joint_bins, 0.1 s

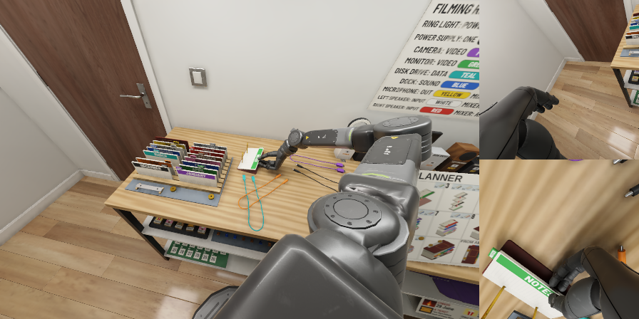R joints 64 93 -95 87 -54 36 -60, 401 -543 37, 80 47 -37, -32 -18 -93, 8, tips 14 36 125, 24 57 125, 5 60 125, -10 43 55, -22 42 51. L joints 32 119 19 117 121 -86 33, 271 341 477, 0 0 -100, -100 0 0, 96, tips 15 12 123, 21 -106 124, 4 -106 125, -13 -107 122, -28 -104 102. Torso joints 309. Base. Head -44 42. Camera 64 -58 585, 52 -51 -69, -69 -72 2

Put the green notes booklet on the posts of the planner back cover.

130 133 134 135 119 134 127 25 128 128 128 128 128 128 128 128 128 128 128 128 128 128 128 128 128 128 128 128 128 128 255 128 128 128 128 128 128 128 128 128 128 128 128 128 128 128 128 128 128 128 128 128
